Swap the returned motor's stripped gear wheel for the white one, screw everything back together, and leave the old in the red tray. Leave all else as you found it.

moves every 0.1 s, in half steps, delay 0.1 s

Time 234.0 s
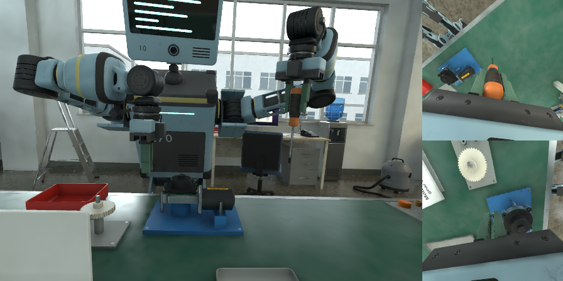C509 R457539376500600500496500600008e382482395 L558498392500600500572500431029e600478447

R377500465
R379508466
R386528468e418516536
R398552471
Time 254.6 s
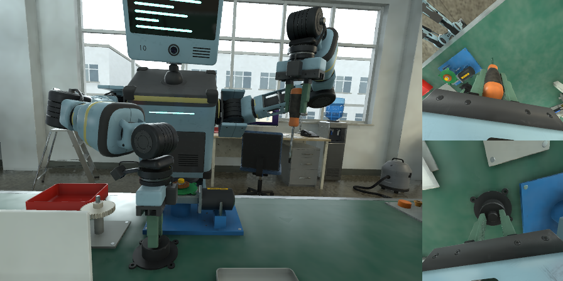C509 R475570354500600500496500600036e408502391 L558498392500600500572500431029e600478447

hold
hold
R501468502
R500434506500500500503
R504408518
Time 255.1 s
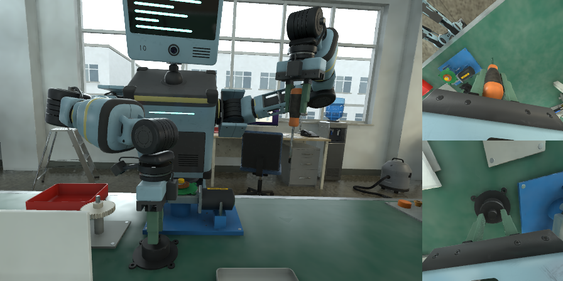C509 R475565355500600500496500600035e408501391 L558498392500600500572500431029e600478447

R505402535500500500509
R511414561
R515438585500502500509
R518466602
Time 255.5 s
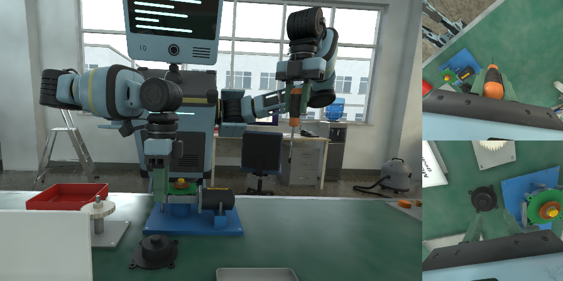C509 R477546365501600500496500600052e405490392 L558498392500600500572500431029e600478447

R519486608502500501507
R519500608e505484503
R519506600502500501503
R512510573
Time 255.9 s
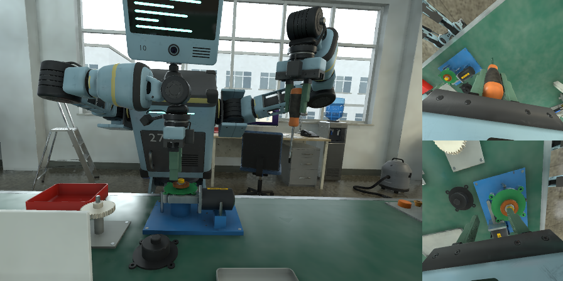C509 R481543388500600500497500600064e404485392 L558498392500600500572500431029e600478447

R507512543
R504510518
hold
hold
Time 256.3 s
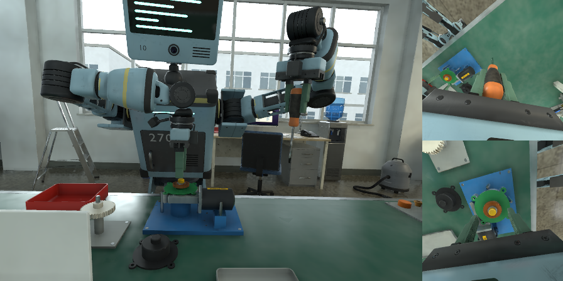C509 R483545396500600500497500600064e406485392 L558498392500600500572500431029e600478447

R500500500
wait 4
R500522500500500500494
R500540500
R500540500
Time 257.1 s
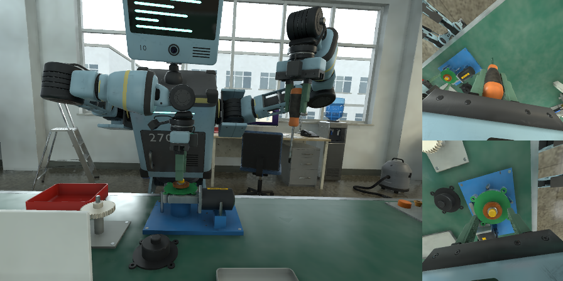C509 R483548396500600500497500600058e406485392 L558498392500600500572500431029e600478447

R500526500
R500514500
R500506500
hold
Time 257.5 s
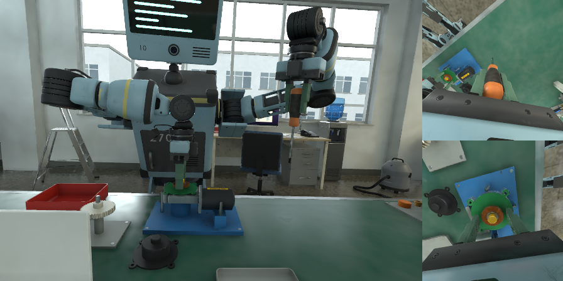C509 R483553396500600500497500600058e406489392 L558498392500600500572500431029e600478447

hold
R500500500500500500460
R500500500500500500460
R500500500500500500460
R500498500500500500490
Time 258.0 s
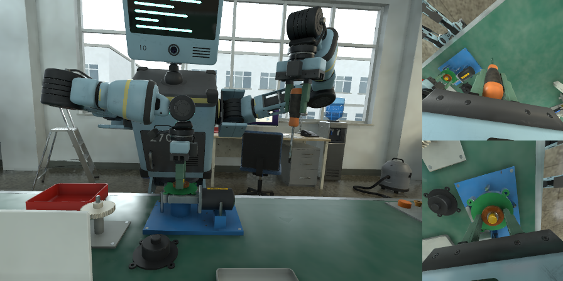C509 R483553396500600500497500600047e406489392 L558498392500600500572500431029e600478447

R500498500500500500490
R500496500500500500490
R500492500
hold
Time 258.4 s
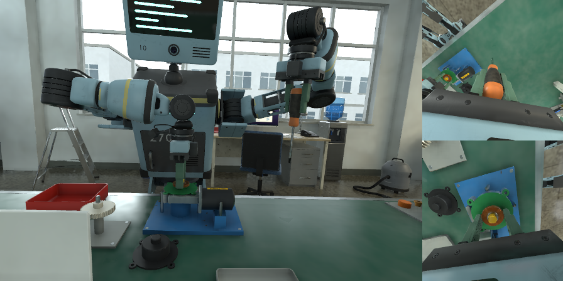C509 R483552396500600500497500600047e406489392 L558498392500600500572500431029e600478447

hold
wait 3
R500486500
R498470499
R494464498
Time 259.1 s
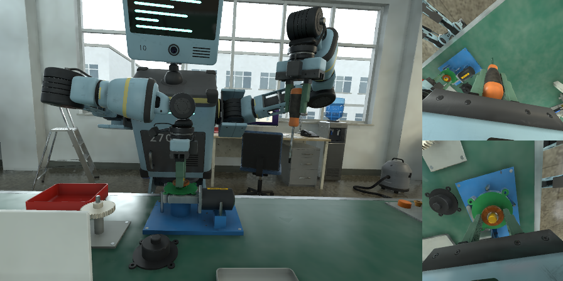C509 R483550396500600500497500600047e406487392 L558498392500600500572500431029e600478447

R486468496
R467474491
R446480486
R427488479
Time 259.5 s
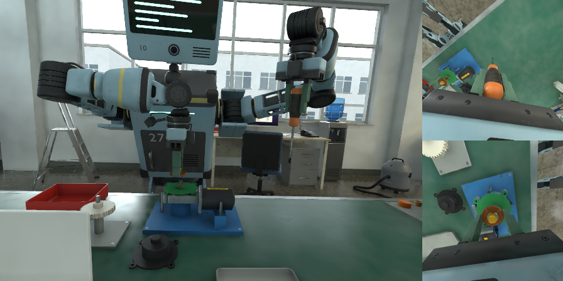C509 R479544395500600500497500600047e402485392 L558498392500600500572500431029e600478447

R415492475e419492509
R414496475
R414498475
R412502474
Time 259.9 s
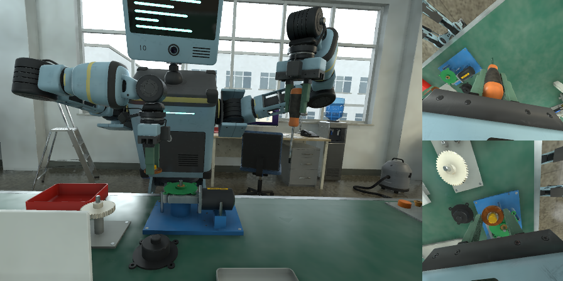C509 R459542389501600500497500600047e380484395 L558498392500600500572500431029e600478447

R412500474
R412500474
R412500473
R414500475e428506537
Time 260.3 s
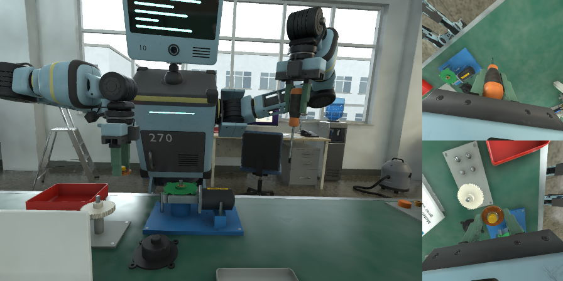C509 R442542384501600500497500600047e366486400 L558498392500600500572500431029e600478447

R414500475e433500540
R414500473
R412500473
R412498474
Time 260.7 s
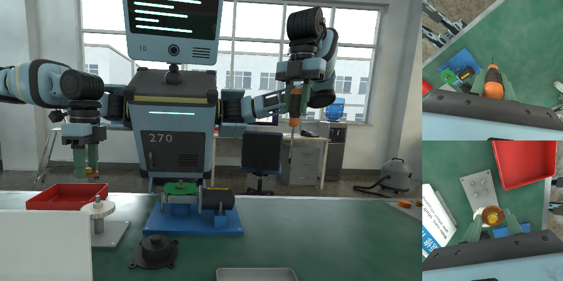C509 R423542379500600500497500600047e352487408 L558498392500600500572500431029e600478447

R412500474
R415508475
R417518476
R423536478e468514533
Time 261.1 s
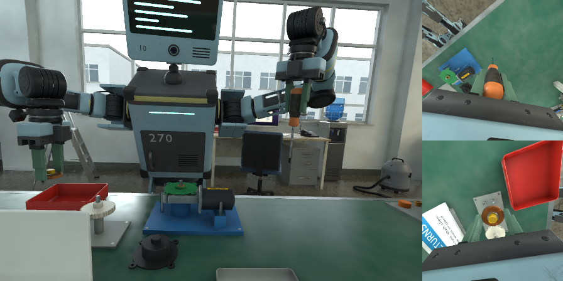C509 R402543372500600500497500600047e339492419 L558498392500600500572500431029e600478447

R433554480
R448570484
R462580488
R475584491
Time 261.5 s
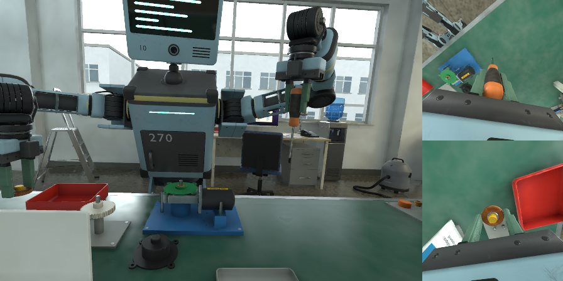C509 R389554369500600500497500600047e335495423 L558498392500600500572500431029e600478447

R487582494
R494572498
R498558499e503514497
R498540499
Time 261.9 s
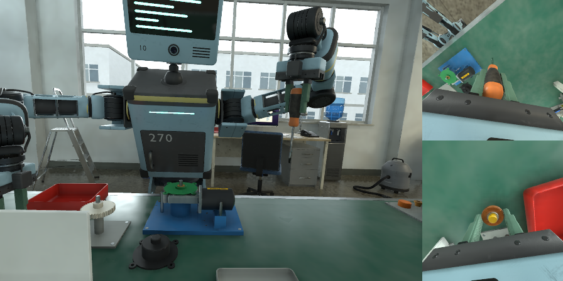C509 R386571368500600501497499600047e335502424 L558498392500600500572500431029e600478447

R500524500
R500512500
hold
hold
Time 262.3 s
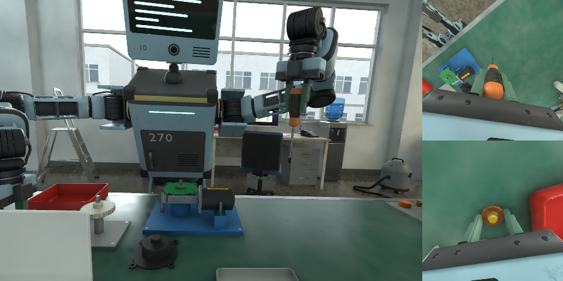C509 R385577368500600500497500600047e335503423 L558498392500600500572500431029e600478447

hold
R500502500
R500502500500500500513
hold
R500500500
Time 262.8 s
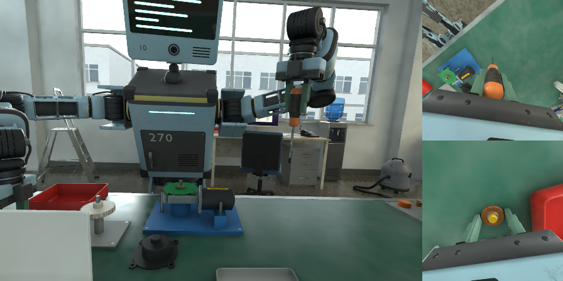C509 R385577367500600500497500600060e335503423 L558498392500600500572500431029e600478447

hold
hold
hold
R502462501
R504422501
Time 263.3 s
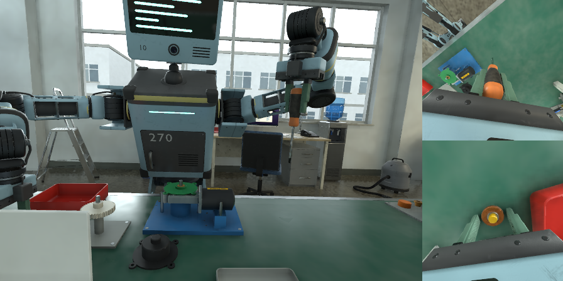C509 R385577368500600500497500600060e335503423 L558498392500600500572500431029e600478447

R515394504
R530386510e503458497
R557396517e515456483
R581416523500500500497e529462468
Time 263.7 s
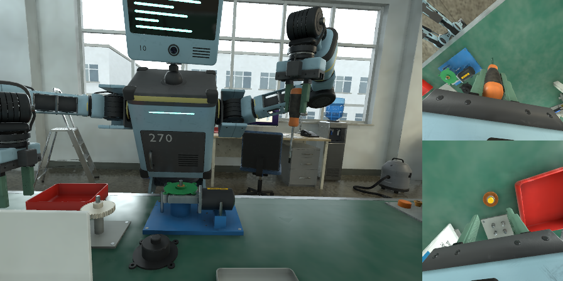C509 R390554369500600499497501600060e335496424 L558498392500600500572500431029e600478447

R602446529e542472457
R615478535e556480446
R621494536e568486439
R621498534502500501497e576486439
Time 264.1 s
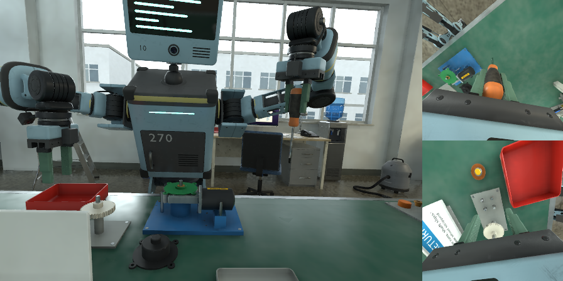C509 R413544376500600499497501600057e344490415 L558498392500600500572500431029e600478447

R623500535e586488440
R621502536e593486446
R621502536
R621498534499500498496
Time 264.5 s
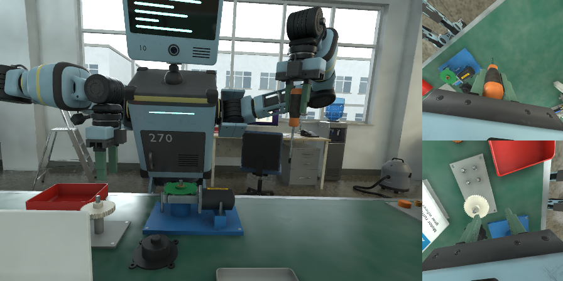C509 R443544384499600500497500600054e368486399 L558498392500600500572500431029e600478447

R623500537
R621500534
R619502534e619492482
R611504534
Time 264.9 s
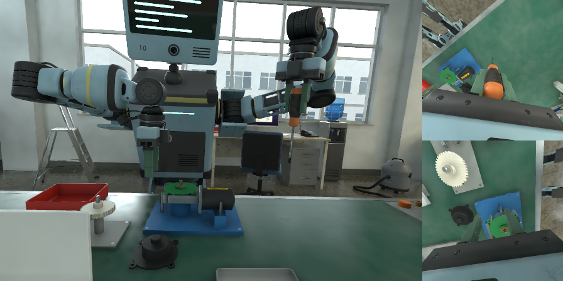C509 R470544392500600500497500600050e393485393 L558498392500600500572500431029e600478447

R582510526500500500500
R550514515
R519510505
R504504501
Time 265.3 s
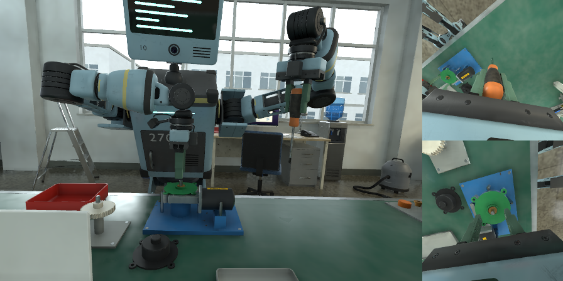C509 R483546396500600500497500600050e405485392 L558498392500600500572500431029e600478447

hold
hold
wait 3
R499522498500500500492
R499542498
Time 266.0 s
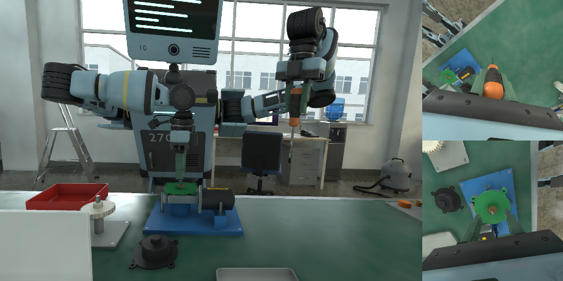C509 R483546396500600500497500600050e406486392 L558498392500600500572500431029e600478447

R499542498
R501528498
R500516500
hold
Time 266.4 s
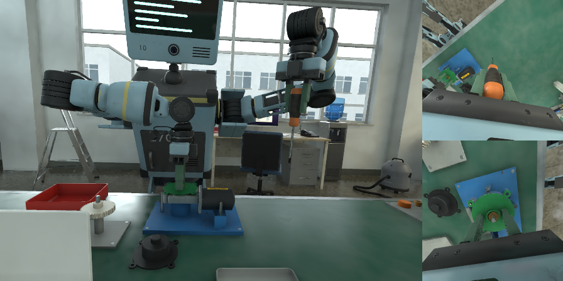C509 R482554396500600500497500600042e406490392 L558498392500600500572500431029e600478447

hold
hold
R500500500500498500460
R500500500500498500460
R500500500500500500462
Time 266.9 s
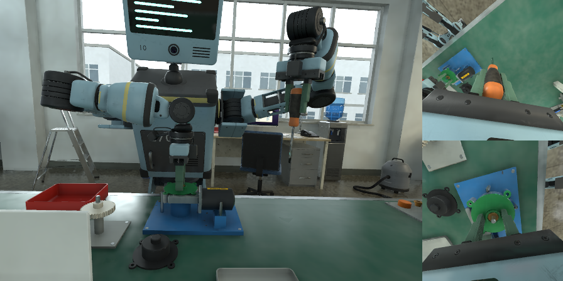C509 R482555396500600500496500600032e406490391 L558498392500600500572500431029e600478447

hold
R500496500
R500492500
R500492500
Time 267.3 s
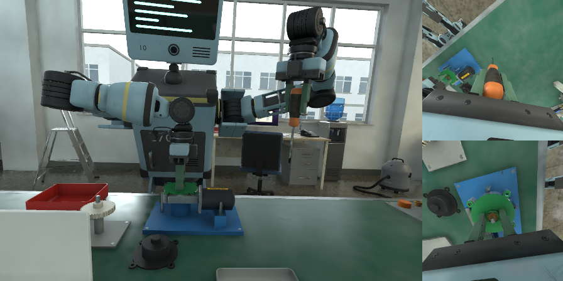C509 R482554396500600500496500600031e406490391 L558498392500600500572500431029e600478447

hold
hold
hold
R500470500
R496442501
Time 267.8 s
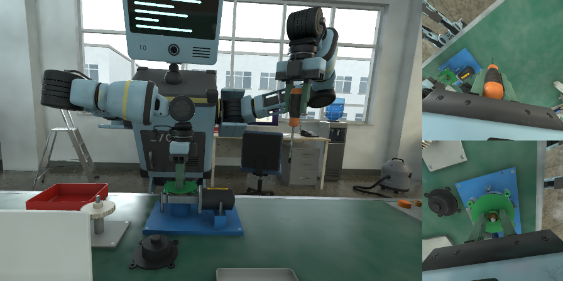C509 R482553396500600500496500600031e406489392 L558498392500600500572500431029e600478447

R465442507
R430460515e428470506
R398480518
R382496523
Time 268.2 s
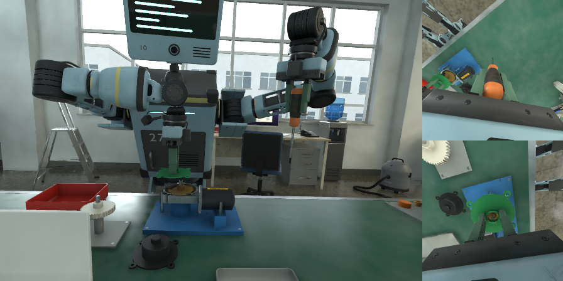C509 R475543397500600499496501600031e398483393 L558498392499600500572500431029e600478447

R382524523
R391554521
R417588515
R446608510e451558512
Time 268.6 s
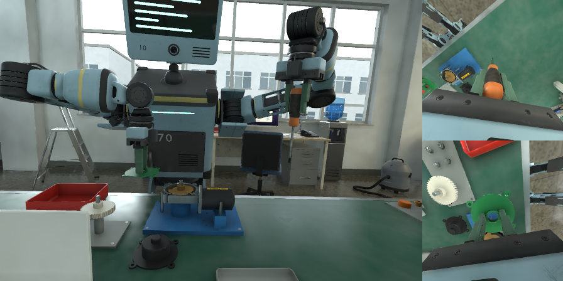C509 R450547402500600499496501600031e373487397 L558498392500600500572500431029e600478447

R469614506e478558505
R487604503500500500500e492556500
R496574501e501542498
R498542499
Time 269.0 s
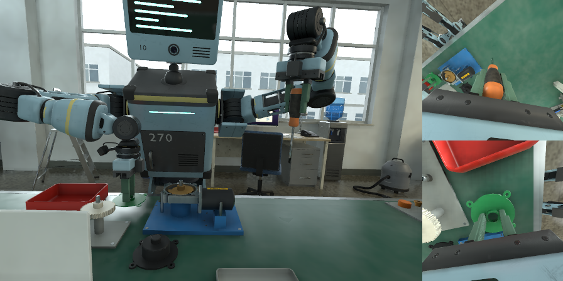C509 R442571403500600500496500600031e367500398 L558498392500600500572500431029e600478447

R500518500
hold
hold
hold
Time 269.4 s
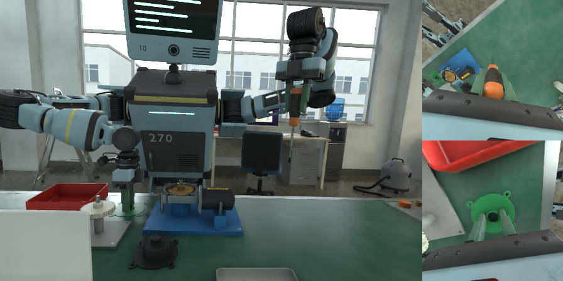C509 R442576403500600500496500600031e367503398 L558498392500600500572500431029e600478447

R500502500
R500500500500500500513
hold
hold
hold
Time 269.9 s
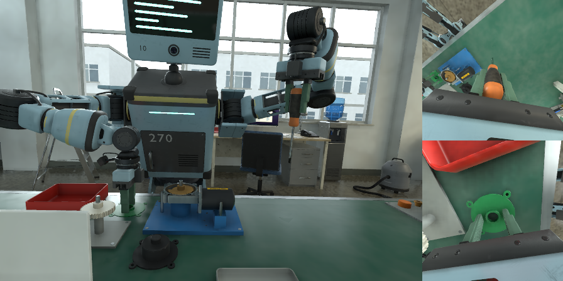C509 R442576403500600500496500600044e367503398 L558498392500600500572500431029e600478447

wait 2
R502466501
R504428499
R513402497
R526394496e518436496
